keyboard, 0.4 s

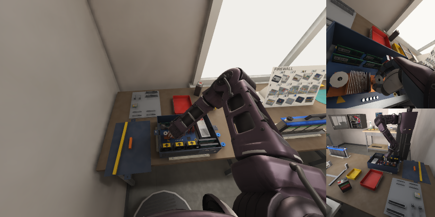R 98 598 346, 0 100 0, 49 0 87, 18, tips 13 24 104, 20 55 105, 5 54 105, -8 34 51, -18 33 46. Base. Head -12 48. Camera 656, 0 74 67, 100 0 0

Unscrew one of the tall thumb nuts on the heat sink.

> r1 q46 x15 thumb 0 1 0 index 0 -1 0 ring -1 0 -3 little 0 1 -2
